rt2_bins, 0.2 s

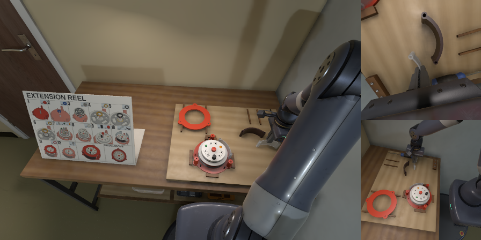R 452 -201 863, 0 0 -100, 100 -1 0, 3. Base. Camera 17 158 1511, 62 5 -78, 7 -100 0

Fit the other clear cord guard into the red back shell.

0 128 128 150 128 128 129 255 128 128 128
